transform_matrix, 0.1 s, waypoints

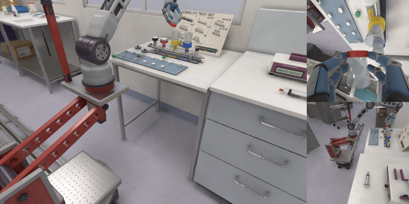R 867 -109 1109, -46 -52 -72, 88 -38 -29, 47, tips 18 -31 146, 18 32 146, -18 30 146, -18 -30 146. Base. Camera -240 -769 1316, 67 50 -55, 60 -80 0
matrix: 0.122 0.879 -0.460 0.867 0.764 -0.379 -0.522 -0.109 -0.634 -0.287 -0.718 1.109; gripper: 0.047; thumb: 0.018 -0.031 0.146; index: 0.018 0.032 0.146; middle: -0.018 0.030 0.146; ring: -0.018 -0.030 0.146
base: 0.000 0.000 0.000

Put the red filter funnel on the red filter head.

matrix: 0.092 0.906 -0.413 0.877 0.672 -0.362 -0.646 -0.071 -0.735 -0.218 -0.642 1.095; gripper: 0.033; thumb: 0.018 -0.003 0.136; index: 0.018 -0.010 0.128; middle: -0.018 -0.011 0.128; ring: -0.018 0.011 0.128
